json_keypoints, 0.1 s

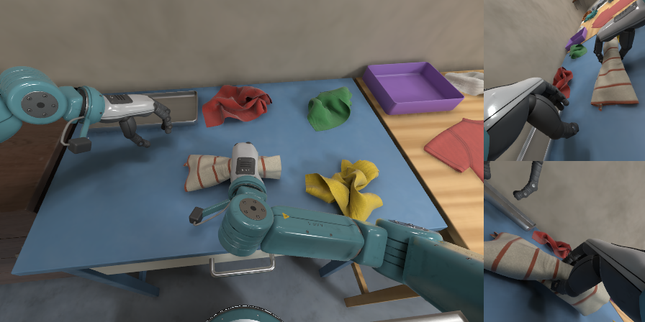R 482 -42 820, 49 -9 -87, 85 -15 50, 17, tips 15 25 125, 21 57 125, 5 57 126. L 551 155 871, 9 -14 -99, -61 78 -16, 40, tips 15 -19 124, 21 -74 125, 4 -74 125. Base. Head -6 54. Camera 179 -7 1261, 58 -6 -81, -10 -99 0
{"right": {"points": [423.8, -31.2, 924.3, 466.5, -38.9, 810.9, 498.4, -44.5, 829.4], "thumb": [15.4, 24.5, 125.1], "index": [21.1, 56.9, 125.0], "middle": [4.5, 56.8, 126.5]}, "left": {"points": [540.8, 171.4, 989.0, 532.8, 178.0, 865.7, 569.3, 131.3, 875.5], "thumb": [15.2, -19.1, 124.0], "index": [21.0, -74.0, 125.3], "middle": [3.8, -74.3, 125.2]}, "base": [0.0, 0.0, 0.000], "head": [-0.100, 0.948]}

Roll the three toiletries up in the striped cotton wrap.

{"right": {"points": [423.8, -31.1, 924.8, 472.7, -39.9, 815.0, 492.1, -43.3, 826.3], "thumb": [16.4, 40.0, 121.8], "index": [21.1, 50.6, 123.4], "middle": [4.7, 49.9, 123.5]}, "left": {"points": [539.7, 187.3, 980.6, 536.5, 183.1, 857.0, 567.7, 133.9, 872.6], "thumb": [15.3, -18.7, 124.0], "index": [20.9, -74.5, 125.3], "middle": [3.8, -73.6, 125.3]}, "base": [0.1, 0.1, 0.000]}
